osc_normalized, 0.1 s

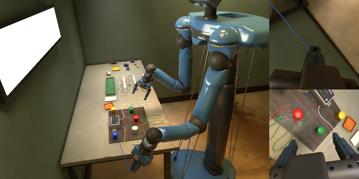R 418 -241 947, 43 -3 -90, 71 -60 36, 94. L 598 372 886, 46 -8 -88, -46 83 -32, 7. Base. Camera 695 1098 1706, -16 -87 -46, -97 22 -7

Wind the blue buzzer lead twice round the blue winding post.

[0.000, 0.000, 0.000, 0.000, 0.000, 0.000, -1.00, -0.049, -0.018, 0.044, 0.000, 0.000, 0.000, 1.00, 0.000, 0.000, 0.000]
